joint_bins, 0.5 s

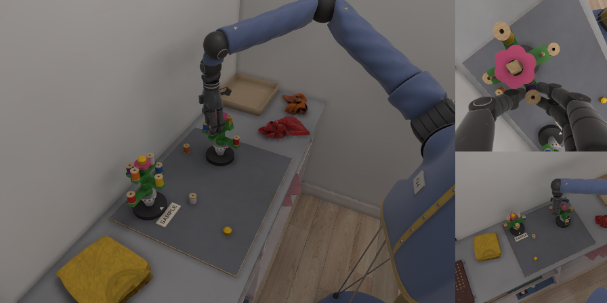R joints 123 44 -129 93 -74 24 8, 807 -393 209, -3 2 -100, -60 80 4, 16, tips 0 -20 176, 15 19 178, -15 19 177. Torso joints 624. Base. Camera 595 651 987, 10 -75 -65, -98 -17 4

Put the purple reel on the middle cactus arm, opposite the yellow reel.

125 129 128 129 130 125 129 3 128 128 128 128 128 128 128 128 128 128 128 128 128
